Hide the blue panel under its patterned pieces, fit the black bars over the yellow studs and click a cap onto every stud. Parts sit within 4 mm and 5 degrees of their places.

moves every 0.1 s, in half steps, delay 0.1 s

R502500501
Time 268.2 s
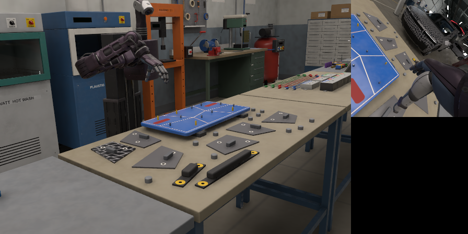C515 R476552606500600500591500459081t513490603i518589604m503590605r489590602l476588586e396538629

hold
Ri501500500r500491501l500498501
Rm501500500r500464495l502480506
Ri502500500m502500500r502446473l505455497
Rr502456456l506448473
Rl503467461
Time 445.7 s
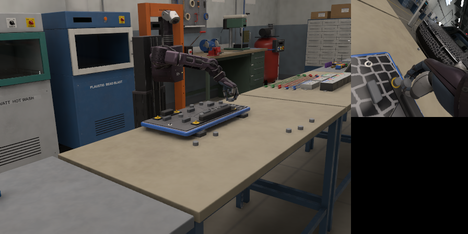C515 R561589670501600500596499471018t513524604i520554606m505554606r492534552l482533547e472533671

R381500491499522502500
R379500490499522502500
R378500491500522503500
R379502492502522501500
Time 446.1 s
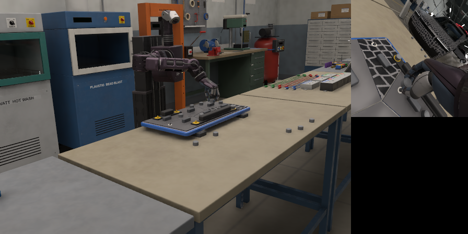C515 R536589668501600500590499456018t513524604i520554606m505554606r492534552l482533547e447542674

R381504491500522503500e390568554
R379506490500522503500e396572566
R382508489500522503500e402558574
R386510490500520503500e407540580
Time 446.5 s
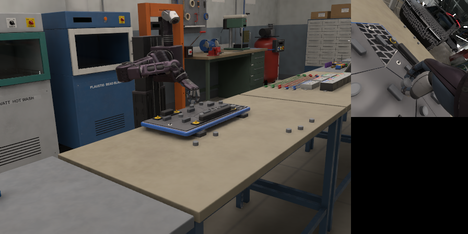C515 R515590667501600500583499444018t513524604i520554606m505554606r492534552l482533547e431553683

R401510491500518503500e425520574
R425506492500514503500e443500557
R460504497e471492531
Re490494510
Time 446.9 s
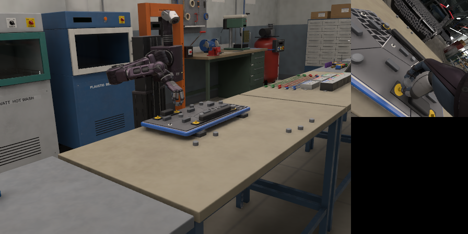C515 R497592665501600500576500435018t513524604i520554606m505554606r492534552l482533547e415558698

R501500498499500502500
R503500500
hold
R502504501
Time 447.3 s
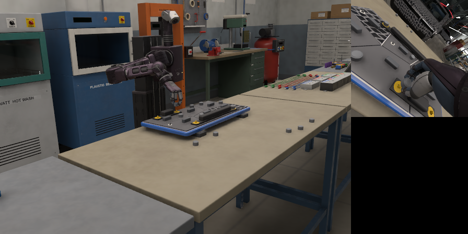C515 R496592665500600500576500435018t513524604i520554606m505554606r492534552l482533547e414557699

R502514501
R501522498
R500526500
R502526501
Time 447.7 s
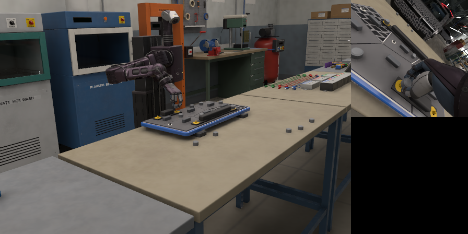C515 R496596665500600500576500435018t513524604i520554606m505554606r492534552l482533547e414557699

R502524501
R502518501
R502510501
hold
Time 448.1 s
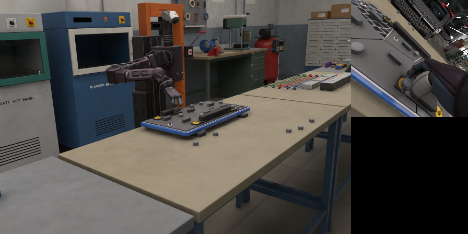C515 R496599665500600500576500435018t513524604i520554606m505554606r492534552l482533547e414557700

hold
Rt501503500
R502500501t500501500i500499500m500499500
Rt500499500i500501500m500501500
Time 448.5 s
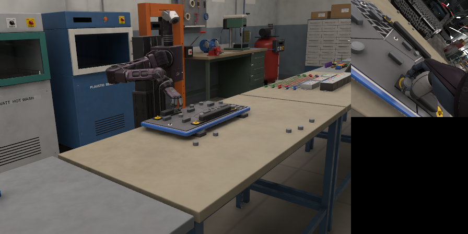C515 R496599665500600500576500435019t513523605i520554606m505554606r492534552l482533547e414557700

Rt500497500i500504500m500504500
Rt500495500i500505500m500505500
hold
Rt500499500i500503500m500503500r500500502l500500501
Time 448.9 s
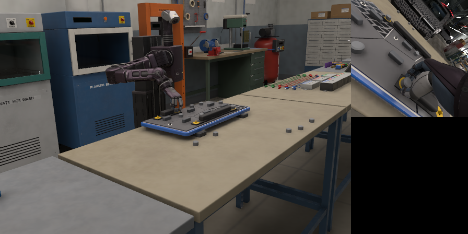C515 R496600665500600500576500435026t513519605i520559606m505558606r492534552l482533547e414557700

hold
R502496501l500500501
R503482502r500500502l500500501
R503468502t499506500i500493500m500494500l500500502e501502498
R504470501
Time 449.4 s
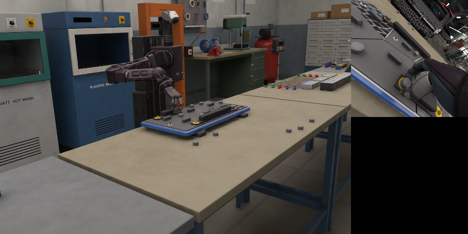C515 R496598665500600500576500435029t513519605i520561606m505560606r492534554l482533548e414557700

R504482501i500492500m500494500
Rt500504500i499492500m500494500
R502498501t500504500i500493500m500494500
R502500501t500505500i500492499m500494499
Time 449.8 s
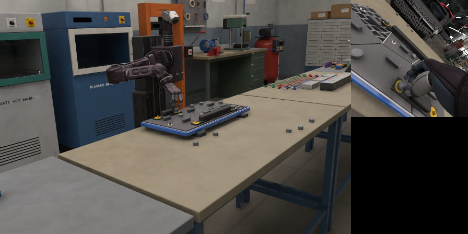C515 R496594665500600500576500435013t512526605i520550606m505552606r492534555l482533550e414557699

R502502501t500505500i500492499m500494499
R502504501t500505500m500494500
R502504501t500505500m500495500
R502506501t500505500m500496500
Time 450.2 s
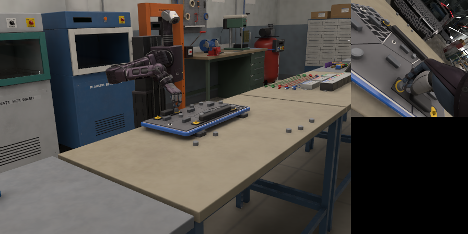C515 R496594665500600500576500435001t512531605i520543606m506546605r492534555l482533550e414557699

R502510501t500504499i499498499m500498499
R502514501t502516494i498493497m499492496r500500499l500500499
R502518501t504527486i496486493m498487492r500500497l500500498
R502524501t503521490i497489495m499491495
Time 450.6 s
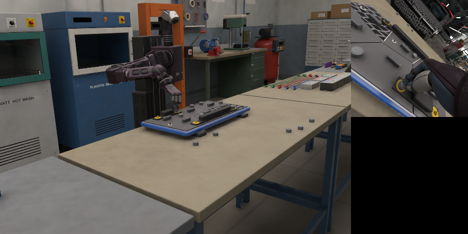C515 R496596665500600500576500435000t512534605i520541605m505542605r492534555l482533550e414557699

R504528498t502514494i498493497m499495497l501500498
R504528495t502507498i501496499m499498500r500500498
R501528496t502509497m499499500r500500499
hold
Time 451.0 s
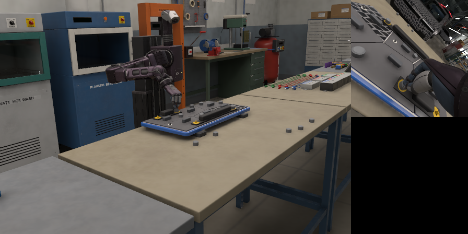C515 R496596665501600499576499435000t511533604i518537604m505539604r492534552l483533547e414557699

Rr500500501
Rl500500501
R502520497
R502506497
R505490496t502507498i501502500m500502500
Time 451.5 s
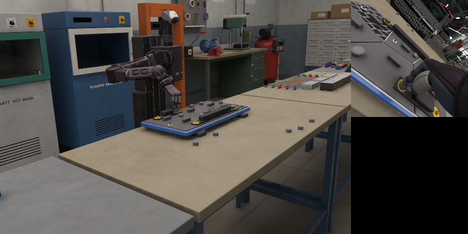C515 R496596665500600499576500435000t511533604i519537604m505539604r492534553l482533548e414557699

R512476494t501496500i503511503m501512502r500500501l500500501e505502494
R529468492498502499500t501484501i502523503m501519502r500500502
R551470486t501480500i501523501m500521501l500500502
R580480476i499518500m500516500r500500502
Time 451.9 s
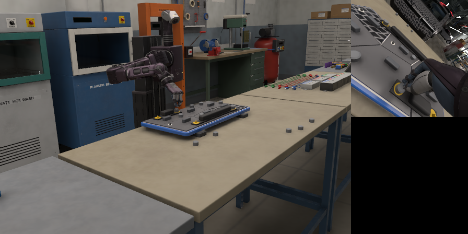C515 R500592663500600500575500434014t513525605i521551607m506553606r492534554l482533549e419555694

R603488466500502500500i499510498
R616496461500504500500t500497500
R619498461500506500500
R619498461
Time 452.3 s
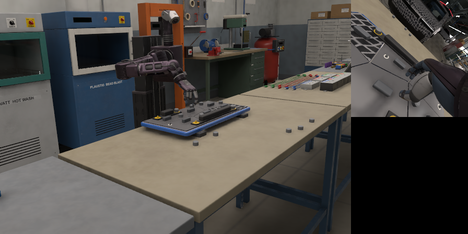C515 R520590656500600500574501433039t513514604i520564605m505565605r492534555l482533550e438546678

R618500462498504499500
R619500461498504499500
R619500461498504499500e623464479
R616500461498504499500
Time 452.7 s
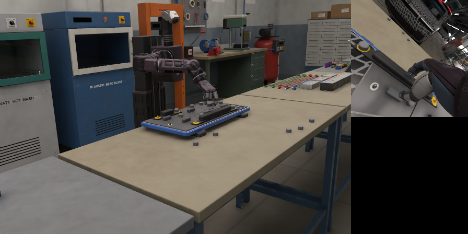C515 R544590648499600501572501431039t513513605i520565605m505565605r492534555l482533550e463538671

R616498461498504499500
R616500461498504499500
R616500461498504499500
R603498466498504499500e622504529
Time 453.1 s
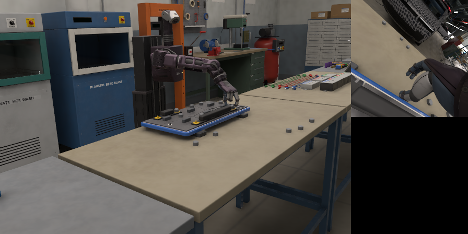C515 R565590640499600501571501429039t513513605i520565605m505565605r492534556l482533550e483536671

R582498473498504499500
R555496482
hold
R504498498
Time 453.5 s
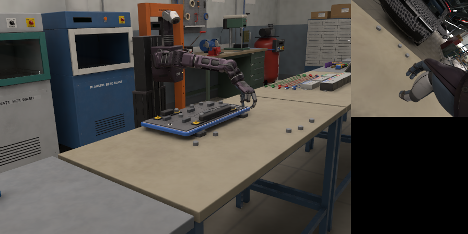C515 R583590634499600501569501428039t513513605i520565605m505565605r492534556l482533550e504537677

hold
hold
B501500501
B507497506
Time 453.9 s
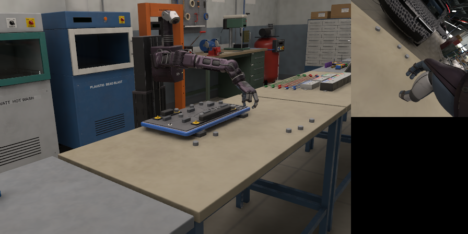C515 R583590634500600500569500427039t513513605i520565605m505565605r492534556l482533550e505538677

B519493517
B534489529
B546486540
B554484547
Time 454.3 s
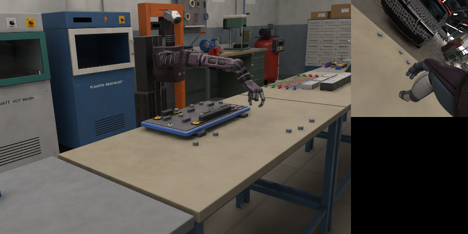C515 R594589634500600500572500431039t513513605i520565605m505565605r492534556l482533550e516538673

B557484550
B557484549
B553484546
B544486539
